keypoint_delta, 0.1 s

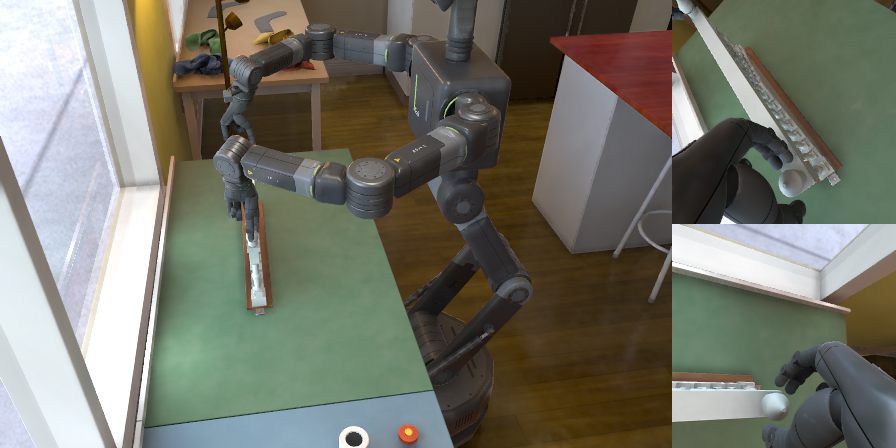R -272 861 1570, 36 92 -13, -87 38 32, 41, tips 15 19 124, 24 74 125, 6 74 126, -10 40 66, -21 39 59. L -202 862 1137, 4 93 -37, 8 -37 -92, 41, tips 15 -19 124, 23 -75 126, 7 -75 125, -10 -40 66, -22 -39 60. Base. Camera 1893, 0 59 80, 100 0 0

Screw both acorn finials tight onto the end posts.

R499500475501502574503498519t500500500i500499500m500500500r500501500l500500500 L478500492571498521513502508t500500500i500500500m500500500r500500499l500500500 B500500500
